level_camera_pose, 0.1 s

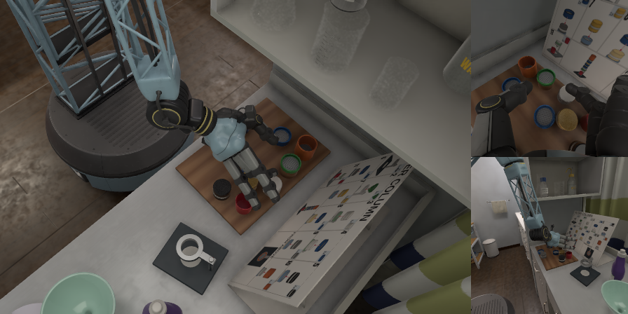R 131 817 460, 82 57 -8, -7 -3 -100, 64, tips 0 -45 176, 30 122 159, 0 42 178, -30 122 159. Camera 909, 5 87 48, 100 -6 0
R533704365582557492493497400064t500500500i500500500m500500500r500500500

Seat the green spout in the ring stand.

R539704365583556496498496400064i500504497r500504497
